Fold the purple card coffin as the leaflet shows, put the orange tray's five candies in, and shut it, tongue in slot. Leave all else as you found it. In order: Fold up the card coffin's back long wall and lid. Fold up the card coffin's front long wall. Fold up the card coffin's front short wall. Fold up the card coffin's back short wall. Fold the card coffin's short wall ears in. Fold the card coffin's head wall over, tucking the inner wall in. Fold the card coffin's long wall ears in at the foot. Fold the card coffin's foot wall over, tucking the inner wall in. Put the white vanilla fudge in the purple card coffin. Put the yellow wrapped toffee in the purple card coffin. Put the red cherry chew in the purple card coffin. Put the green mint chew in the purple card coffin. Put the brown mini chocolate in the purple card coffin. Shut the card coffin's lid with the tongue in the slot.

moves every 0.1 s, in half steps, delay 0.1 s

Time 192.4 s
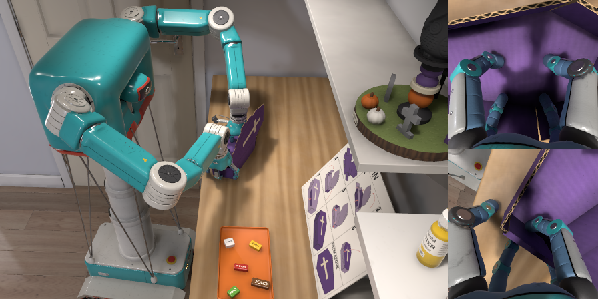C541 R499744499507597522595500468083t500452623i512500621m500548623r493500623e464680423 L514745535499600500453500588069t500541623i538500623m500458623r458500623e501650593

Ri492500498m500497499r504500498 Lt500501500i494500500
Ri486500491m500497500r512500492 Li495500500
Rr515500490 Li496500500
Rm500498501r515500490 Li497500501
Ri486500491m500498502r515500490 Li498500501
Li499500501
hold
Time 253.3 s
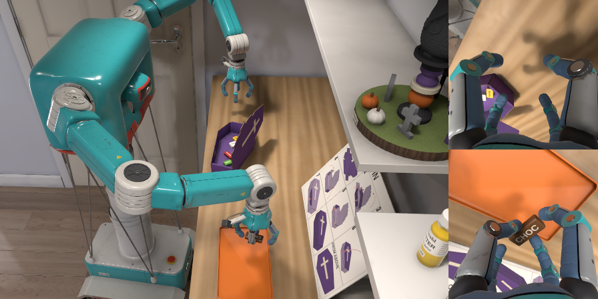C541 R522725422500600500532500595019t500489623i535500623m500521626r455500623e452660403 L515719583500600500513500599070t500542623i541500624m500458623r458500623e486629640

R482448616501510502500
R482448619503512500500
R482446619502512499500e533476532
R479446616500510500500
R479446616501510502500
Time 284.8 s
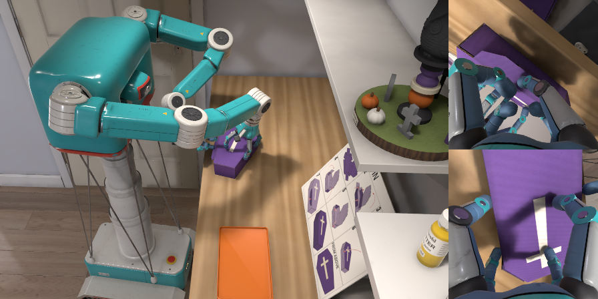C541 R518734524479597512475483595096t500445623i554500623m500555623r444500624e477669468 L491736525560577480426564522005t500499622i519500591m500480591r481500591e499669590

hold
Rr502500500
Rr502500500
Rt500503500
Lt500500499
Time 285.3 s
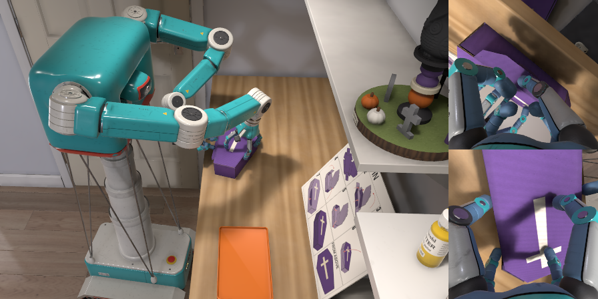C541 R518734524479597512475483595096t500445623i554500623m500555623r444500623e477669468 L491736525560577480426564522005t500499623i519500591m500480591r481500591e499668590

Rr502500500 L502500499
L500504500t500500499
L497508500e499504496
L497510500t500501501e500502497
Rr502500501 L498508501
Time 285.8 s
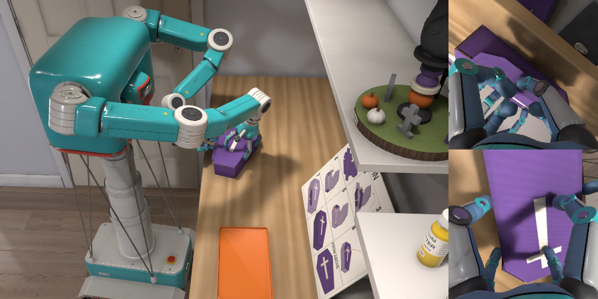C541 R518734524479597512475483595096t500445623i554500623m500555623r445500623e477669468 L491737525561577479426564522003t500497621i519500591m500480591r481500591e499669589

L501504502
Rt500502501 L506500500t500505503
Rr503500500 L507498499t500506504
Rr503500500 L508496501t500507504
L507494499t500507504
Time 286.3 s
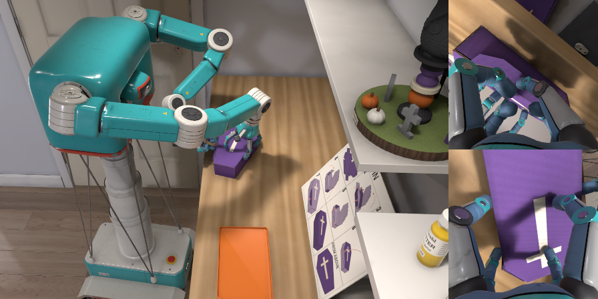C541 R518734524479597512475483595096t500445623i554500623m500555623r445500623e477669468 L491738524561577479426564522003t500497621i519500591m500480591r481500591e499669589

Rt500503500 L506494500t500507504
L506494500
L506496500t500505503
L506496500
hold
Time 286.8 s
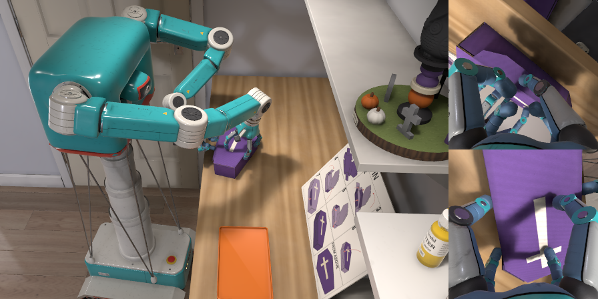C541 R518734523479597512475483595096t500445623i554500623m500555623r445500623e477669468 L492736524560577479426564522007t500501624i519500591m500480591r481500591e499668590

hold
Lt500502501
hold
Lt500501501
Lt500501500
Rr503500500 L506498500t500501500
Lt500500499
L508496501t500499500
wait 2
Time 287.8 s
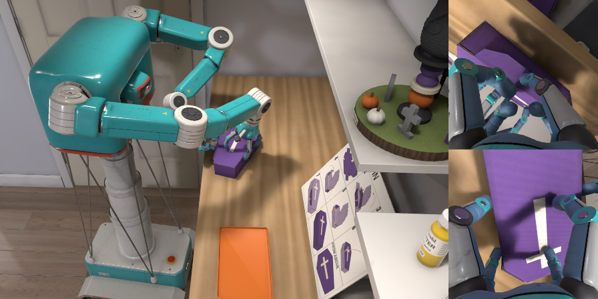C541 R518734523479597512475483595096t500445623i554500623m500555623r445500623e477669468 L492736524560577479426564522009t500503625i519500591m500480591r481500591e499667590

Rr504500501 Lt500497499
Lt500496498
Rt500503500
Lt500495498
Lt500495497
Rr505500500 L506496500t500495497
L504494499
L504492499t500494497
